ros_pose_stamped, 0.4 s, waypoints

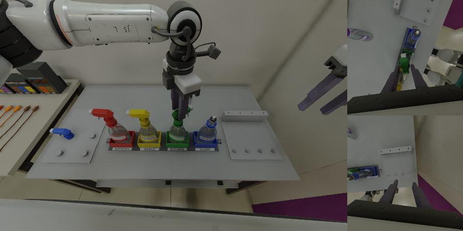R 423 -403 1038, 0 0 -100, -20 -98 0, 50. L 432 4 981, 0 0 -100, -88 -48 0, 40. Base. Head 3 52. Camera 145 4 1323, 61 4 -79, 6 -100 0
right_pose: {position: {x: 0.4225, y: -0.4032, z: 1.0376}, orientation: {x: -0.995, y: 0.102, z: 0.001, w: 0.001}}
right_gripper: {position: 0.0503}
left_pose: {position: {x: 0.4322, y: 0.0040, z: 0.9809}, orientation: {x: 0.861, y: -0.508, z: -0.001, w: 0.000}}
left_gripper: {position: 0.0398}
base: {forward: 0.0000, left: 0.0000, turn_left: 0.000}
head: {pan: 0.059, tilt: 0.907}

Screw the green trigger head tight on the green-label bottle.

right_pose: {position: {x: 0.4225, y: -0.4030, z: 1.0379}, orientation: {x: -0.995, y: 0.102, z: 0.001, w: 0.001}}
left_pose: {position: {x: 0.4314, y: 0.0034, z: 1.0029}, orientation: {x: 0.902, y: -0.433, z: -0.001, w: 0.001}}
left_gripper: {position: 0.0878}
base: {forward: -0.0002, left: 0.0000, turn_left: 0.000}
head: {pan: 0.057, tilt: 0.907}
